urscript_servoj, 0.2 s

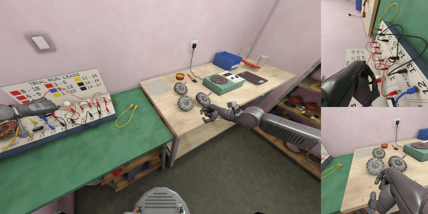R joints 60 74 -78 111 81 -23 51, 459 -229 990, 2 67 -74, 100 -3 0, 12, tips 17 28 106, 18 66 108, 6 43 74, -10 40 66, -22 39 60. L joints 46 88 -60 81 113 -24 -84, 489 619 1009, 49 48 -73, -70 72 0, 1, tips 17 -34 106, 19 -55 108, 6 -44 63, -10 -42 56, -22 -42 51. Torso joints 364. Base. Head 0 45. Camera 74 1 1459, 70 0 -71, 0 -100 0
servoj([1.0513, 1.2979, -1.3606, 1.9453, 1.4084, -0.4068, 0.8901]) # right
rq_move(223) # right
set_thumb([0.017, 0.028, 0.106]) # right
set_index([0.018, 0.066, 0.108]) # right
set_middle([0.006, 0.043, 0.074]) # right
set_ring([-0.010, 0.040, 0.066]) # right
set_little([-0.022, 0.039, 0.060]) # right
servoj([0.8094, 1.5366, -1.0441, 1.4179, 1.9646, -0.4127, -1.4647]) # left
rq_move(254) # left
set_thumb([0.017, -0.034, 0.106]) # left
set_index([0.019, -0.055, 0.108]) # left
set_middle([0.006, -0.044, 0.063]) # left
set_ring([-0.010, -0.042, 0.056]) # left
set_little([-0.022, -0.042, 0.051]) # left
set_torso([0.364])
set_base([0.000, 0.000, 0.0000])
set_head([-0.0008, 0.7844])

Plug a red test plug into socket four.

rq_move(224) # right
set_index([0.017, 0.066, 0.108]) # right
set_middle([0.005, 0.043, 0.074]) # right
set_ring([-0.010, 0.040, 0.067]) # right
set_little([-0.021, 0.039, 0.059]) # right
servoj([0.7378, 1.4000, -0.9866, 1.2821, 2.0415, -0.2457, -1.7482]) # left
rq_move(255) # left
set_thumb([0.018, -0.044, 0.101]) # left
set_index([0.021, -0.045, 0.102]) # left
set_middle([0.006, -0.045, 0.062]) # left
set_ring([-0.011, -0.043, 0.056]) # left
set_little([-0.021, -0.042, 0.051]) # left
set_base([0.000, 0.000, 0.0001])
set_head([-0.0019, 0.7838])
